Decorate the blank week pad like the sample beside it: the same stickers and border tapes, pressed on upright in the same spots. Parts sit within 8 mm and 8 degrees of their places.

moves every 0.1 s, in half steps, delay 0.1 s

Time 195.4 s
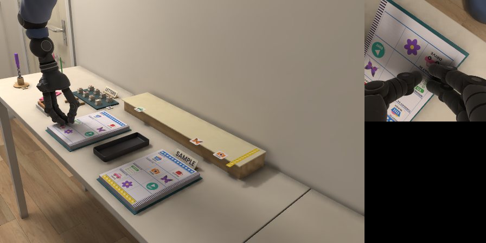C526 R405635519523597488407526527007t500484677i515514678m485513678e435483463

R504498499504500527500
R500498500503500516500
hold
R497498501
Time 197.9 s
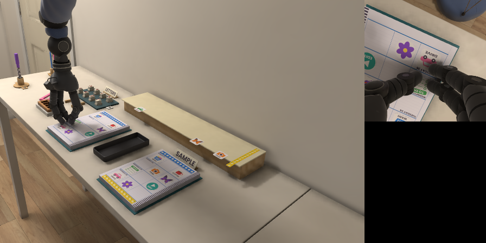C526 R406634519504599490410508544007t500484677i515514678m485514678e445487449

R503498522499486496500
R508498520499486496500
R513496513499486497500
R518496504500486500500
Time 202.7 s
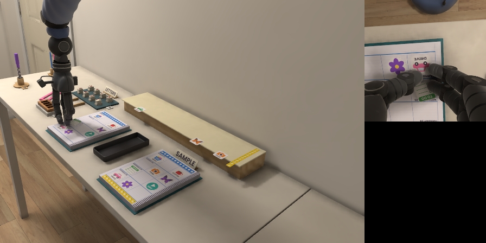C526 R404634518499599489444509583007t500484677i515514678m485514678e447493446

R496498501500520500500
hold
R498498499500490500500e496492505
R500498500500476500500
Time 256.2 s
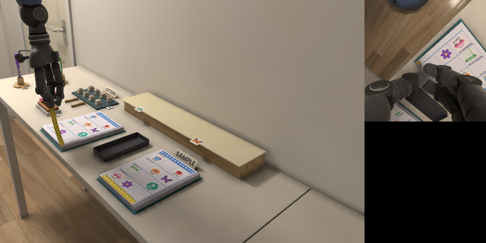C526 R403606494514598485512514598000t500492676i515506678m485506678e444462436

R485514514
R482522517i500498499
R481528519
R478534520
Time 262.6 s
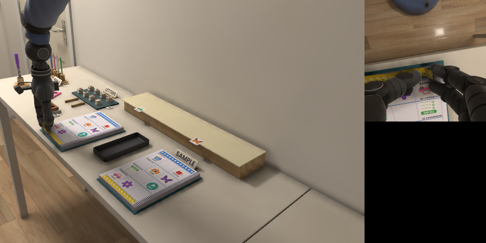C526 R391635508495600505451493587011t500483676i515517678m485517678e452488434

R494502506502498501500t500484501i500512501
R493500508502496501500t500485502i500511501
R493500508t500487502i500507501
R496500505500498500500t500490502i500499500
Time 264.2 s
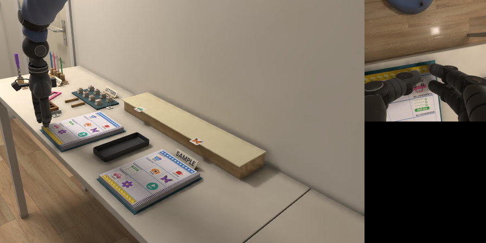C526 R388632510495599509452489587010t500483677i515515678m485516678e452488434

R490506511t500501500i500499500m500499500
R494508504t500505499i500498499m500497499
R496514501t500508497i500496498m500495498
R497514501t500510496i500494497m500493497
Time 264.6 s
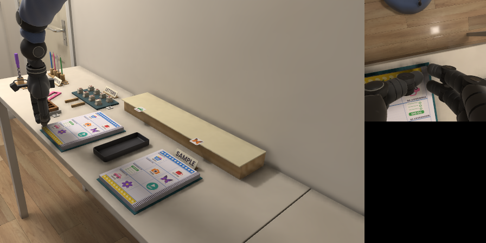C526 R386634512495599509453490587004t500486676i515512677m485513677e451489438

R497508501t500496502i500503502m500502502
R497496501
R498484499t500490505
R504480493t500491504
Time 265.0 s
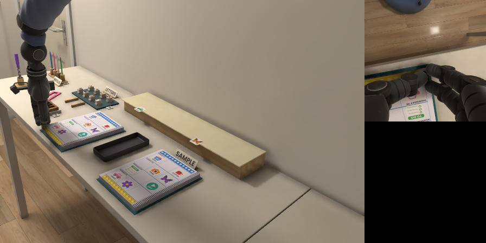C526 R386635513495599509452489587000t500490674i515512677m485512678e451491438

R515488482t500497501i500501500m500501500
R518500477t500500499
R511514485t500502499e507508485
R502516494
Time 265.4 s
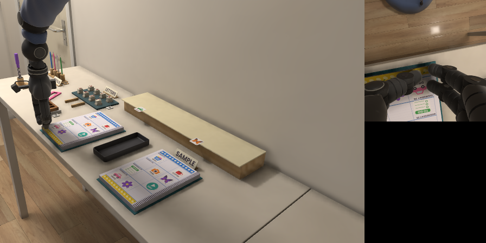C526 R389634509495599509453489587008t500483677i515514678m485513678e453489433

R497510501
R497504501
R497490501
R504484495
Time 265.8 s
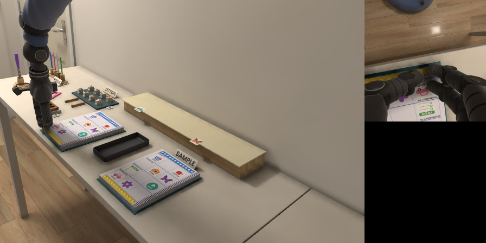C526 R390635508495599509452490587005t500486676i515514678m485514678e452489433

R513490481
R517500476
R511512485
R502516494
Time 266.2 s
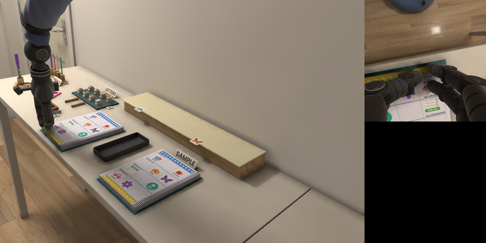C526 R392634505495599509453489587006t500485677i515514678m485514678e454488428

hold
R497502503
R497490501
R504484495t500497502e503486484
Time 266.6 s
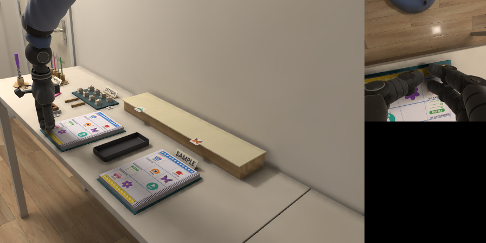C526 R393635504495599509452490587005t500486676i515514678m485514678e455490428

R515488482t500499501e508488471
R518500477e512500466
R510512484
R501516496
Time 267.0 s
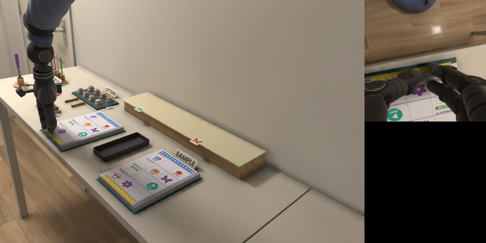C526 R396634501495599509453489587007t500484677i515514678m485514678e456487423

hold
R497504503t500499500
R497492501
R504486495
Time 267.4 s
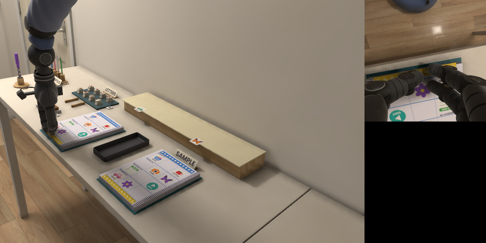C526 R397635500495599509452490587006t500486676i515514678m485514678e456488423

R515490482
R517500476
R510510484
R501514496
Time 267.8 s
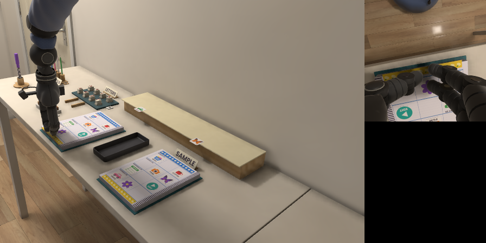C526 R399634497495599509452489587006t500485676i515514678m485514678e457488418

R497508501
R497502503t500499501e500500500
R497492501e499492496
R504484495t500498502
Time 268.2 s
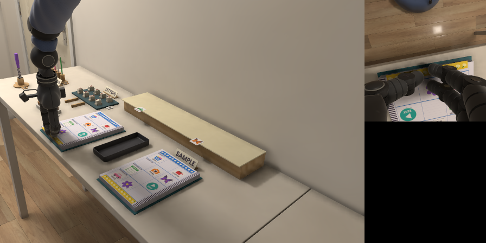C526 R400635496495599509452490587005t500486676i515514678m485514678e458488418

R515488482t500499501
R518498479
R509512486
R502516494
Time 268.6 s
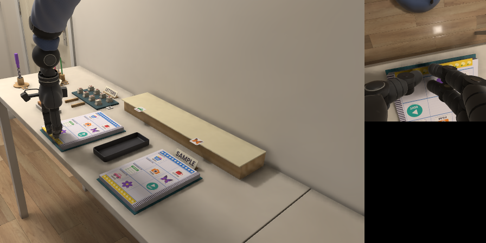C526 R403634493495599509453489587007t500484677i515514678m485514678e459487413

hold
R497504503
R497492501t500498501
R504486495
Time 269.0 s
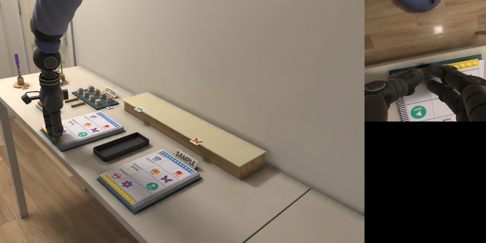C526 R404635492495599509452490587005t500486676i515514678m485514678e459488412

R514488484e503490473
R518498477e505500468
R510512484e510524472
R500516494e507534485
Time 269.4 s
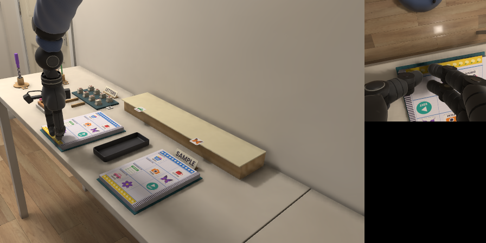C526 R407634489495599509453490587006t500485677i515514678m485514678e459486407

R498508499e505522491
hold
R497506503
hold
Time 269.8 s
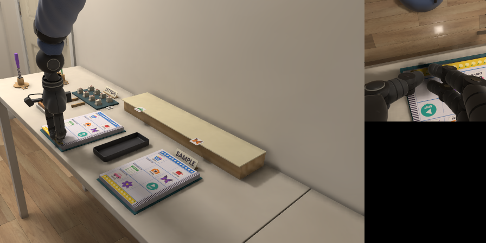C526 R407635488495599509452490587005t500487676i515514678m485514678e460490406

R497500503t500489502i500507500m500507500
R496488507t500478501i500515500m500515500
R491468514498498499500t500468500i500522500m500522500
R486446523495494496500t500469499i500526500m500526500
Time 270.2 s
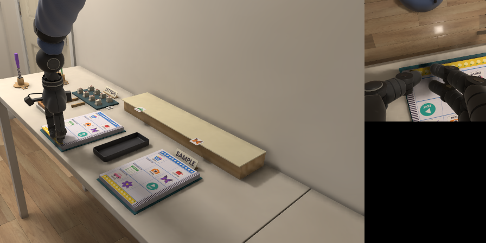C526 R407634489495599509452490587019t500478677i515520678m485519678e460489406

R482430528491492495500t500476500i500528500m500528500e481440544
R482420528491490495500t500479500i500528500m500528500e474430544
R485416526493492496500t500482500i500524499m500524499e474430533
R488414523493492496500t500488500i500515499m500515499
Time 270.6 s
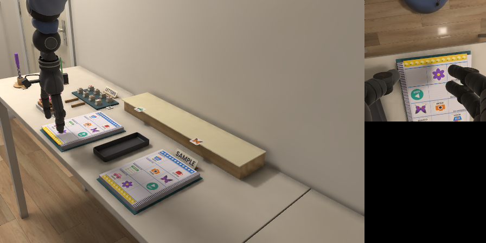C526 R404620494498600504447495585085t500444677i515552679m485552679e456477414

R488414521493492496500
R490416518493494496500
R490422516495494496500e475444511
R492440510494496498500e478452507
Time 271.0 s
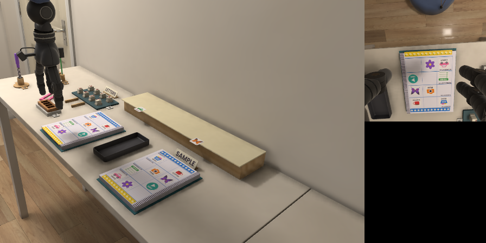C526 R403601498501600500443501582111t500432677i515566678m485566678e450462419

R496460507496498499500
R497482503498498499500
hold
hold
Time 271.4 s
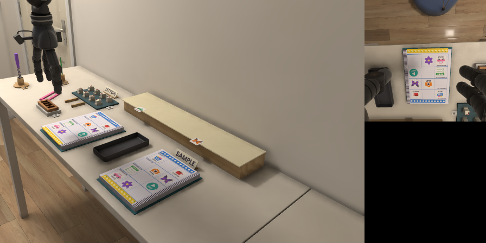C526 R402592500502600497441504581112t500432677i515566678m485566678e447454420

hold
hold
hold
R496498501
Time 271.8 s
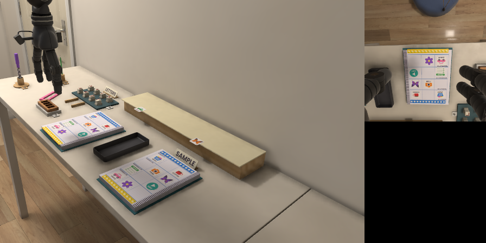C526 R402592500502600497441504580112t500432677i515566678m485566678e447454420

hold
hold
hold
hold
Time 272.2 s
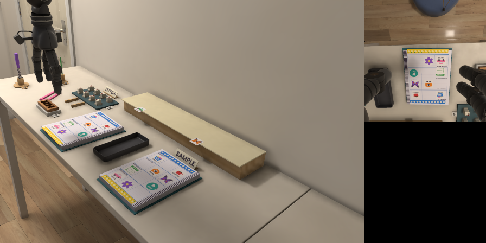C526 R402592500502600497441504580112t500432677i515566678m485566678e447454420

hold
hold
hold
hold
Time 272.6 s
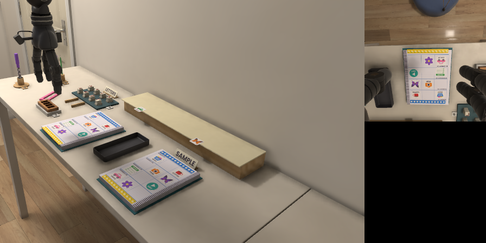C526 R402592500502600497441504580112t500432677i515566678m485566678e447454420

done
